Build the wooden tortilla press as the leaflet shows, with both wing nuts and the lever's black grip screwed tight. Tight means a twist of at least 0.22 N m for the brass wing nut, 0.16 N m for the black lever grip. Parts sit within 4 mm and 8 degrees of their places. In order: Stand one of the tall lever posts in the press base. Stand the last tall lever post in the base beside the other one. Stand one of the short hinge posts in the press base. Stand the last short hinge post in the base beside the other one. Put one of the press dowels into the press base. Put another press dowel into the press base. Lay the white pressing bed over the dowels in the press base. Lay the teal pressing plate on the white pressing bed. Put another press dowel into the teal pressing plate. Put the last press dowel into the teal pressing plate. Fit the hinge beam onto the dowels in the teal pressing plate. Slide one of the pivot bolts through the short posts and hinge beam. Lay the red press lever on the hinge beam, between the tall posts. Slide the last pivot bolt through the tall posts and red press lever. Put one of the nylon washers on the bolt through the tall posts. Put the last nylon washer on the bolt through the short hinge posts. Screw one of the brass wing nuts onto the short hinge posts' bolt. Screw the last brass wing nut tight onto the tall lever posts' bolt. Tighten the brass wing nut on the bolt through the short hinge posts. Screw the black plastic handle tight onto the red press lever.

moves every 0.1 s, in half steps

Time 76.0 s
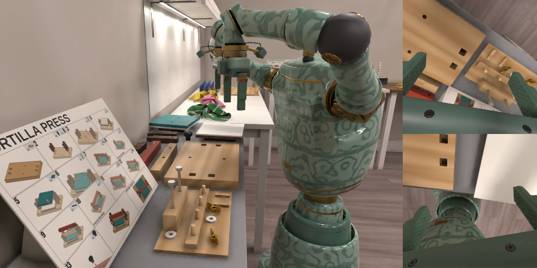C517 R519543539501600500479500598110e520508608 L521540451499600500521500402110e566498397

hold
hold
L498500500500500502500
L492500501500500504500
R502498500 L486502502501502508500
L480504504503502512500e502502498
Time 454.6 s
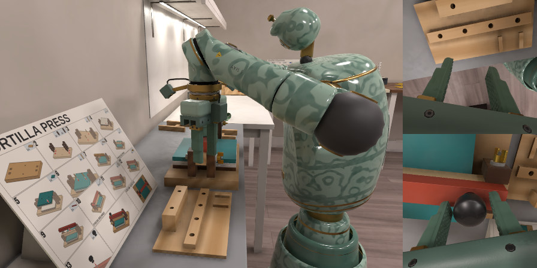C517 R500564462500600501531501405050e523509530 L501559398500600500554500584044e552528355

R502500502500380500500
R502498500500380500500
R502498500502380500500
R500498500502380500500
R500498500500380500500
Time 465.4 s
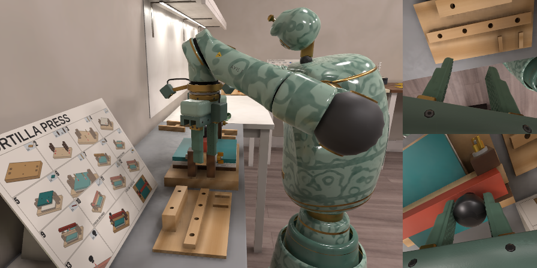C517 R500564462500600500457500410036e522511531 L501559398500600500554500584044e552528355

R500498500500564500500
R500498500500564500500
R500498500500564502500
R500498500500564502500
R500498500500564500500
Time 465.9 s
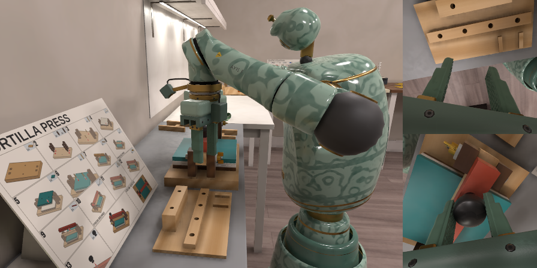C517 R500564462500600500414500448036e522511531 L501559398500600500554500584044e552528355

R500498500500564500500
R500498500500562500500
R500500500500492500500
hold
hold
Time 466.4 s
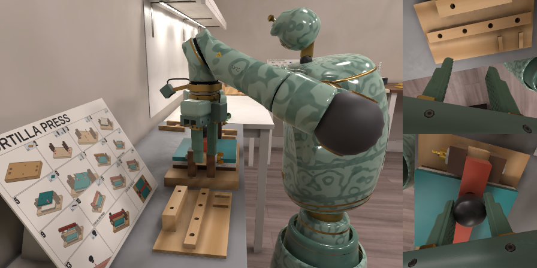C517 R500564462500600501406500467036e521512531 L501559398500600500554500584044e552528355

hold
hold
R502500500500508500500
R502500500500518500500
R502500500500516500500
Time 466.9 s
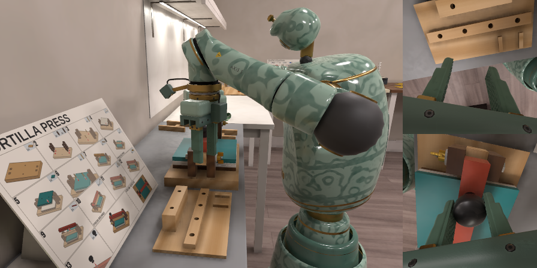C517 R500564462500600501404500473036e521512531 L501559398500600500554500584044e552528355

hold
hold
R500500500500508500500
R500500500500512500500
R500500500500510500500
